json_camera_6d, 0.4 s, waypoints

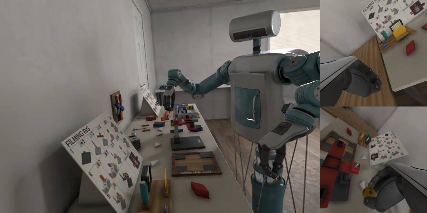R 61 10 1254, 7 98 20, -54 21 -82, 23, tips 15 27 124, 23 65 126, 6 65 125. L 299 172 551, 8 98 19, 96 -13 23, 0, tips 14 -44 124, 24 -51 125, 6 -53 125. Base. Camera 454, -8 -98 -19
{"right": {"position": [0.061, 0.010, 1.254], "rotation": [0.840, 0.051, -0.541, -0.539, 0.207, -0.817], "gripper": 0.023, "thumb": [0.015, 0.027, 0.124], "index": [0.023, 0.065, 0.126], "middle": [0.006, 0.065, 0.125]}, "left": {"position": [0.299, 0.172, 0.551], "rotation": [-0.249, -0.162, 0.955, 0.965, -0.125, 0.230], "gripper": 0.000, "thumb": [0.014, -0.044, 0.124], "index": [0.024, -0.051, 0.125], "middle": [0.006, -0.053, 0.125]}, "base": [0.000, 0.000, 0.000]}

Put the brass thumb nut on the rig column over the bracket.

{"right": {"position": [0.074, 0.011, 1.191], "rotation": [0.976, -0.022, -0.215, -0.206, 0.209, -0.956], "gripper": 0.008, "thumb": [0.018, 0.054, 0.114], "index": [0.021, 0.049, 0.121], "middle": [0.006, 0.053, 0.120]}, "left": {"position": [0.299, 0.172, 0.551], "rotation": [-0.249, -0.163, 0.955, 0.965, -0.125, 0.230], "gripper": 0.000, "thumb": [0.015, -0.047, 0.123], "index": [0.024, -0.048, 0.125], "middle": [0.006, -0.051, 0.125]}, "base": [0.000, 0.000, 0.000]}
